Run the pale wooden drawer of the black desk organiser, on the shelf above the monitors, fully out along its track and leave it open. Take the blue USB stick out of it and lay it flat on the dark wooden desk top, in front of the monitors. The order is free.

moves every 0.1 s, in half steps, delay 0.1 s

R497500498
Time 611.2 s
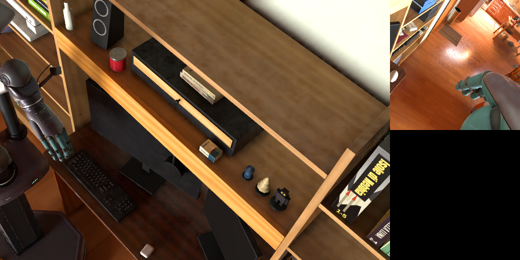C555 R427795435500600500570500429096t515488623i521606624m504606625r487607622l472604602e345805473

Rm500498500
Ri498500500m500481499r500489501l500498501
Ri496500500m500456485r500458494l502476507
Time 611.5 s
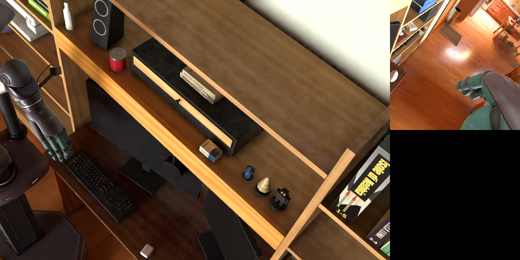C555 R427795435500600500570500429096t515488623i521606624m504602625r487605622l472604602e345805473

Ri495500500m502444462r502436467l506446496
Rm502457456r503448447l507438468
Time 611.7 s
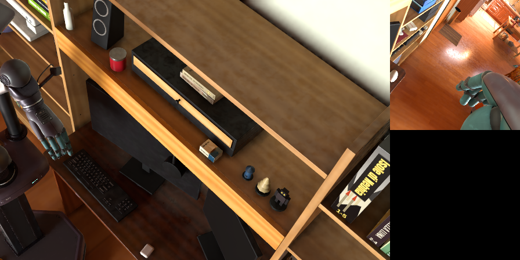C555 R427795435500600500570500429081t515488623i518606624m504563610r488564615l474579609e345805473

Ri498500500m502481468r502475456l504461454
Rl502488462
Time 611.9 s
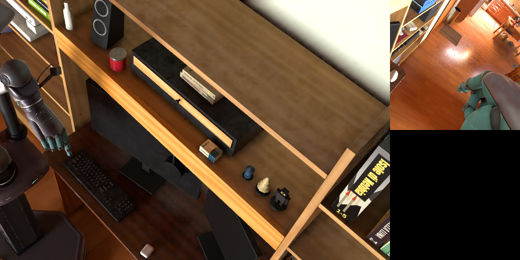C555 R427795435500600500570500429071t515488623i516604624m506544582r490540575l478538577e345805473

Rm500499494
Rt500501500i499499500m500500495r500501495l501500494
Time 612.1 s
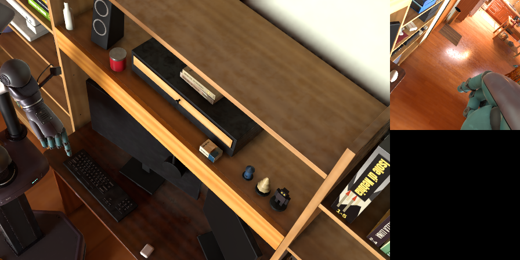C555 R427795435500600500570500429071t515488623i516605624m506544579r490539571l478539563e345805473

R508506509505500496500t500511501i499489501
R527516522511500488500t500512501
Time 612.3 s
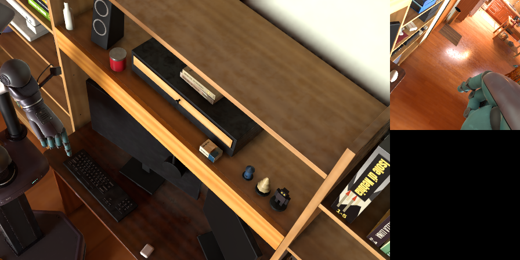C555 R427795435500600500570500429070t515489623i515604624m506543575r490540569l479539560e345805473

R550528538521500480500t500514499i500485496
R565538547527500474500t500512494i500487489
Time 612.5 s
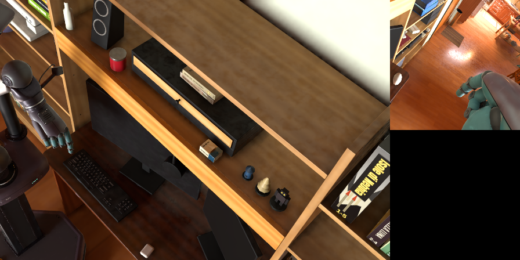C555 R432797439506600506571500429053t515500624i515592624m506544574r490540567l479539560e344805474

R575544554530500468500t500513486i501486483
R578546556531500467500t500511485i501489487
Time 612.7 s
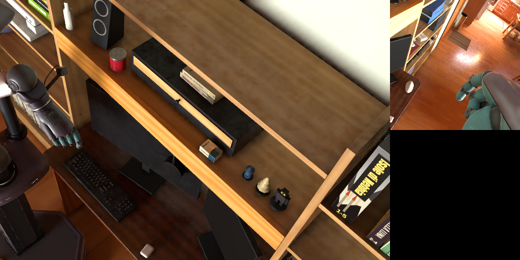C555 R439801444514598515571500429038t515509618i515582615m506544574r490540567l479539559e343805474

R579546559532500468500t501511488i501491493
R581548560532500468500t501505494i501497498
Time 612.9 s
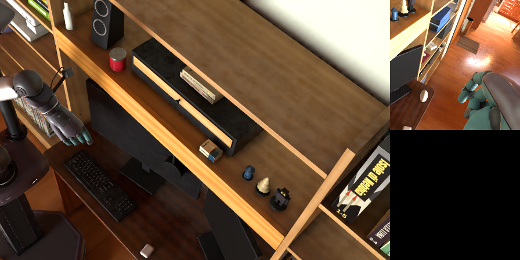C555 R447805450524594524571500429029t516516609i516576608m506544574r490540567l479539559e341805475

R583548561533500466500i500497500
R581548560533500466500t500502499i500499499
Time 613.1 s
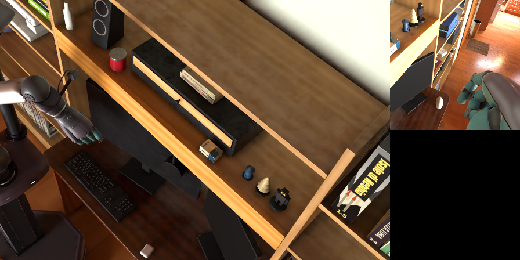C555 R455809456532589533571500429026t517518607i516574608m506544574r490540567l479539559e340805475

R580544562533500466500t500505499i501495499m500500498r500500498l500500499
R580542562533500466500t500502499i501498499m500500499r500500499l500501500
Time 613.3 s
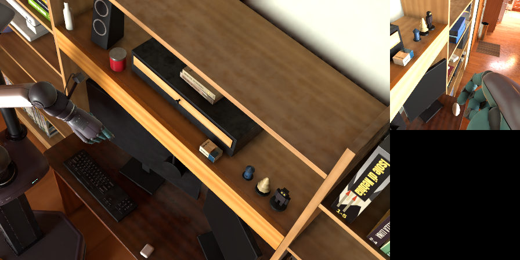C555 R461812460539583540571501429024t516519606i517573607m506544574r490540567l479539559e339805475

R582540563533500466500t500505499i501494499m500500498r500500497l500501498
R581538565533500466500t500499500i500499500m500500501r500500501l500500501
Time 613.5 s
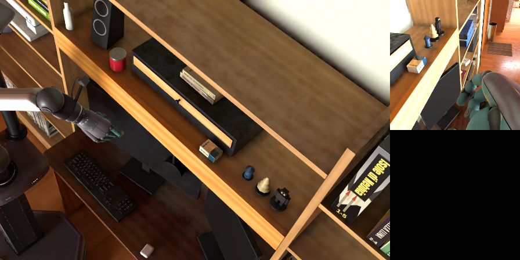C555 R468816466547575548571501430021t516521606i517571607m506544573r490540566l479539559e339805475

R582536570528500472500t500500501i499502501r500500501
R585532574518500480500
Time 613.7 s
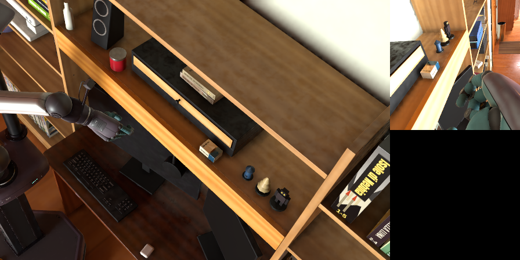C555 R478820474554562556571501430020t516522606i517569607m506544574r490540566l478539559e342805474

R591528579509500489500
R594524586
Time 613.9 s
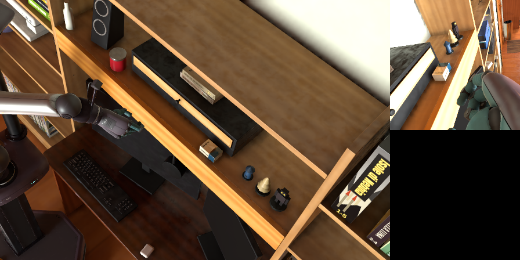C555 R486822481557559558571501430021t516522607i517572608m506544574r490540566l478539560e348805472

R591520587
R584516583
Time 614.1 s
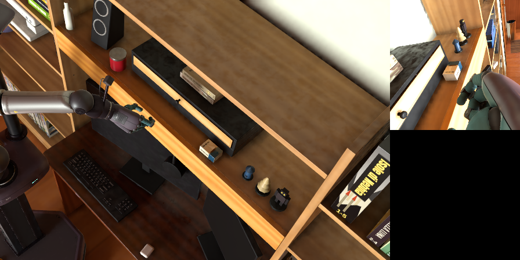C555 R493824487557558558571500430021t516522607i517572608m506544574r490540566l478539560e352805472

R571510573
R558506561
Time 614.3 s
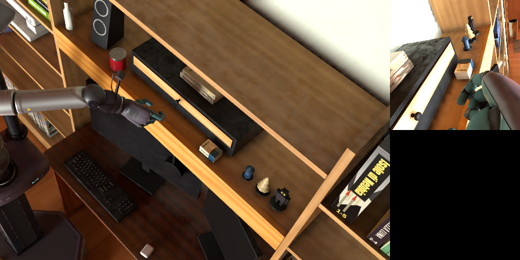C555 R501825494557558558571500430021t516522607i517572608m506544574r490540566l478539560e360805471

R539502541
hold
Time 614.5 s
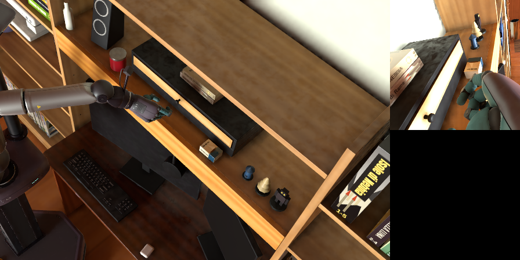C555 R506826500557558558571500430021t516522607i517572608m506544574r490540566l478539560e367807471

R501498505
hold
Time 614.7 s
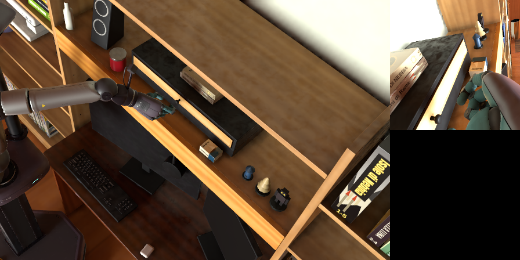C555 R508826501557558558571500430021t516522607i517572608m506544574r490540566l478539560e370807472

hold
hold
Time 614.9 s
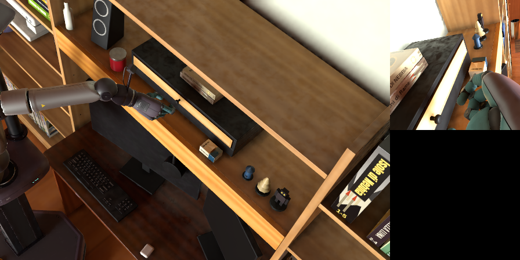C555 R508826501557558558571500430021t516522607i517572608m506544574r490540566l478539560e370807472

R497500501
hold
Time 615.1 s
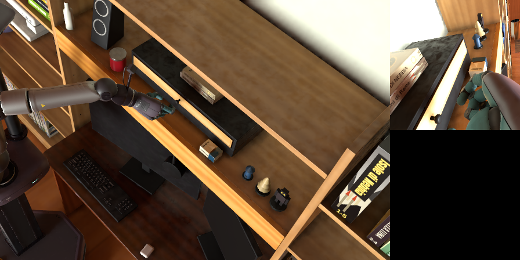C555 R508826501557558558571500430021t516522607i517572608m506544574r490540566l478539560e370807472

R494498499
hold
hold
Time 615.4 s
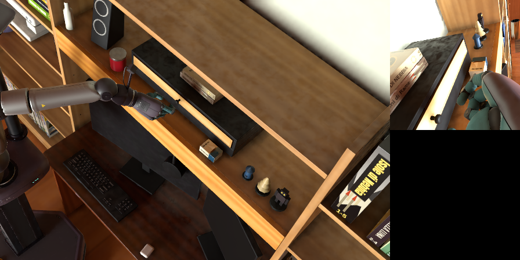C555 R508826501557558558571500430021t516522607i517572608m506544574r490540566l478539560e370807472

hold
R499500502t500501500i500499500
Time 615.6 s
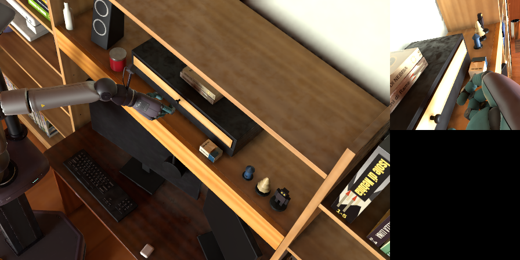C555 R507826501557558558571500430021t516522607i517572608m506544574r490540566l478539560e370807472

R514510512501502498500t501505500i501495500
R530524524
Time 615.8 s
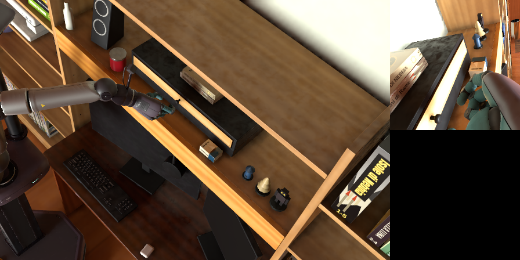C555 R508827502558557558571500430019t516523607i517571608m506544574r490540566l478539560e371808472

R543534534
R546534533500502500500t500499499
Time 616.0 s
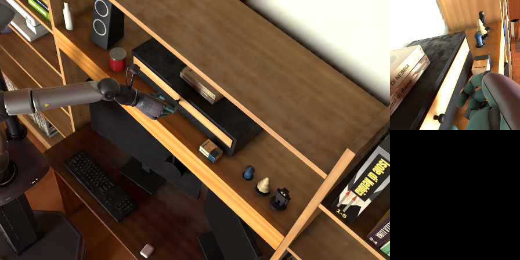C555 R511829504558557558571500429015t517526607i517568608m506544574r490540566l478539560e373808473

R536528530t500503498i500495498m500500498r500500498l501500498
R524520523t500499500i500498500m501500500r500500499l501500500
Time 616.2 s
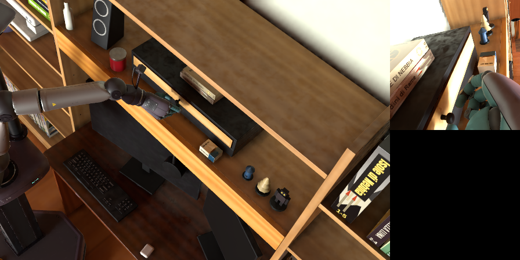C555 R516833508558557558570500429014t517526606i518567607m506544574r490540566l479539559e379810475

R509512512t500504499i501494498m500500498r500500498l500500498
Rt500500501i500502501m500500502r500500501l500500501
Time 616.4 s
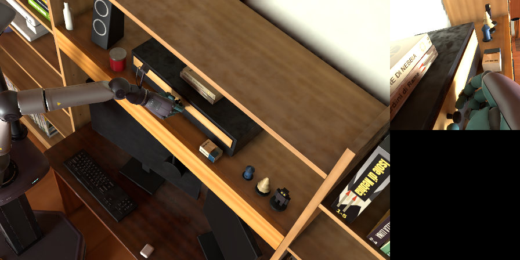C555 R518834509558557558570500429012t517527606i518564607m507544573r490540565l479539559e381811476

hold
hold
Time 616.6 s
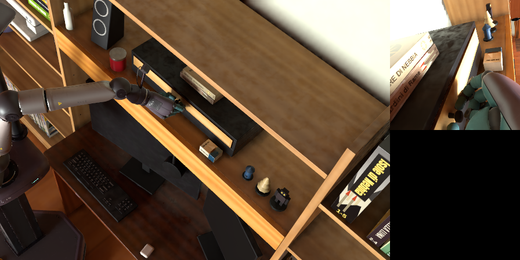C555 R518834509558557558570500429011t517528606i518565607m506543574r490540566l479539559e381811476

R497498501
Rt500505500i500495500
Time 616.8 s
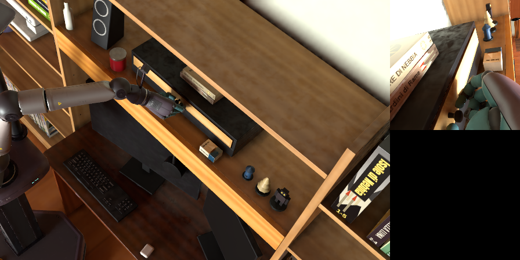C555 R518834509558557558570500429012t517528606i518566608m506544575r490540566l479539560e381811476

Ri500495500
Ri500495500
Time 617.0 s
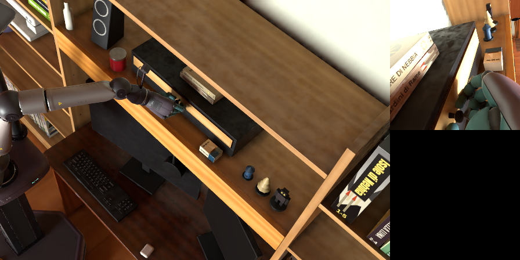C555 R518834509558557558570500429007t517531606i518563608m506544575r490540566l479539560e381811476

Ri501495500
Ri500495500
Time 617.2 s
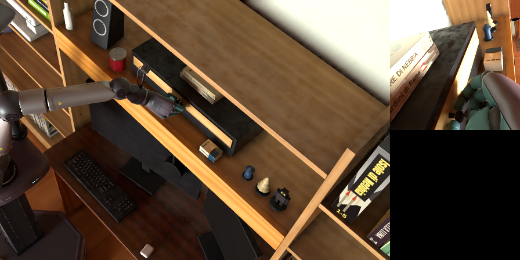C555 R518834509558557558570500429005t517532606i518561608m506543575r490540566l479539560e381811476

Rt500501500i500495500
Rt500499499i500499499m500500499
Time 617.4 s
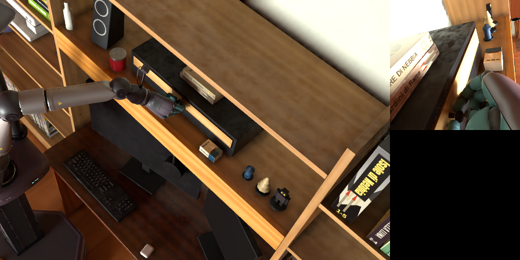C555 R518834509558557558570500429003t517532607i518559609m506543575r490540566l479539560e381811476

Rt501503498i501497497m500500497r500500498l500500498
R492498498i501496497r500500497l501500497
R484498488t501505498i501495498m500500497
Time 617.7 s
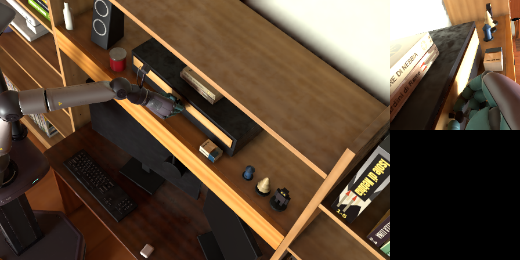C555 R518835509558557558570500429003t517533605i519558607m506544573r490540565l479539559e381811476

R472498477t500504499m500500497r500500497l501501497
R457498462t500504499i501496499m500500497r500500497
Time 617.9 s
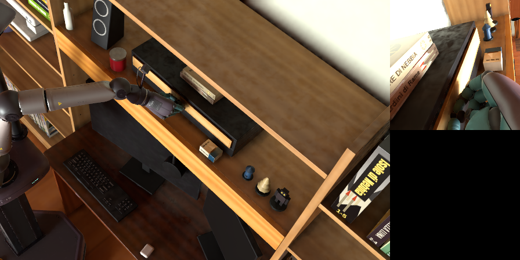C555 R518835509558557558570500429001t518534605i519557606m506544572r490540564l479539557e381811476

R446498453t500505499i501495499m500500497l500500498
R436498443t500505498m500500497r500500497l500500498
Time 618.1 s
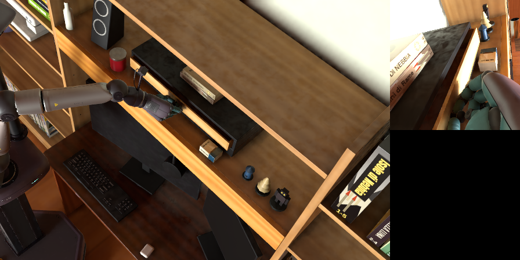C555 R514835505558557558570500429000t518535605i519556607m506544569r490540562l479540555e375809473

R428498436t500505498i500495498m500500497l500500498
R428498433m500500497r500501497l500501498
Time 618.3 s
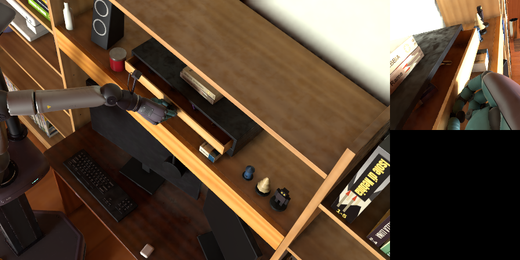C555 R509834500559557558570500429000t518535606i519556607m506544567r490540560l479540554e368807472

R428498436m500500497l500501498
R438500444t500504498r500501498
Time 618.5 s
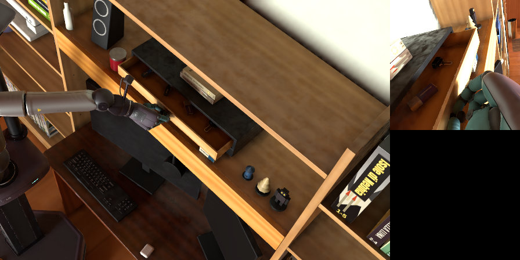C555 R502834493559557558570500429000t518535606i519556607m506544565r490541559l479540553e362806471

R446500453m500501498r500501498l500501499
R456500464
